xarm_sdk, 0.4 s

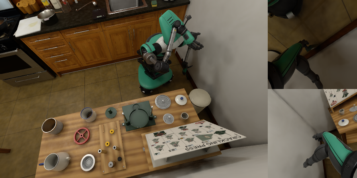R 450 72 1102, 37 86 -37, 84 -47 -27, 96, tips 15 -12 123, 21 106 124, 4 106 125, -13 107 122, -28 104 102. L 247 464 266, 28 82 -50, 15 47 87, 96, tips 15 36 107, 21 -129 107, 5 -116 114, -13 -131 104, -31 -125 83. Base. Camera 911 -718 1762, -47 18 -86, 49 87 -9
right.set_servo_cartesian([450.4, 72.1, 1102.1, -143.1, -62.9, 26.8])
right.set_gripper_position(850)
right.move_thumb(14.9, -12.0, 123.1)
right.move_index(21.1, 105.7, 124.2)
right.move_middle(3.9, 106.3, 125.3)
right.move_ring(-12.5, 106.7, 121.6)
right.move_little(-28.2, 104.4, 102.2)
left.set_servo_cartesian([246.9, 463.6, 265.9, 119.8, 0.3, 161.5])
left.set_gripper_position(850)
left.move_thumb(15.1, 36.5, 106.6)
left.move_index(20.7, -129.3, 107.4)
left.move_middle(4.5, -115.6, 113.7)
left.move_ring(-12.7, -130.8, 104.2)
left.move_little(-30.7, -125.2, 83.0)
base.move(0.0, 0.0, 0.0)

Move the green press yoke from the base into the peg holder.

right.set_servo_cartesian([450.7, 73.0, 1102.2, -143.3, -62.8, 26.8])
left.set_servo_cartesian([251.9, 483.6, 283.2, 109.6, -0.4, 161.8])
left.move_thumb(15.0, 36.6, 106.5)
left.move_index(20.7, -129.4, 107.2)
left.move_middle(4.6, -131.9, 109.2)
left.move_ring(-12.6, -130.8, 104.2)
left.move_little(-30.2, -125.3, 82.9)
base.move(0.0, -0.1, 0.0)
